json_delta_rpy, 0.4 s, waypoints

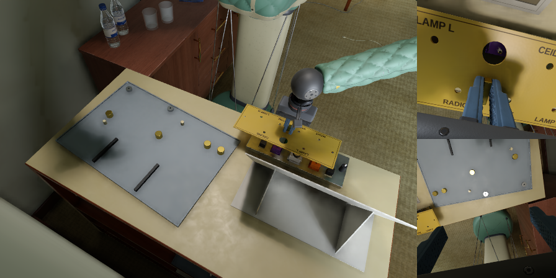R 736 -80 1364, 0 0 -100, 0 -100 0, 110. L 565 403 931, 0 0 -100, 6 -100 0, 10. Camera 1184 457 1660, -49 -30 -82, -53 85 1

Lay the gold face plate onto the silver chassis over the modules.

{"right": {"position": {"x": -0.4, "y": 0.1, "z": 0.4}}, "left": {"position": {"x": -7.9, "y": 57.4, "z": -14.7}, "rotation": {"roll": 0.2, "pitch": -0.2, "yaw": 0.3}, "grip": 0.00}}
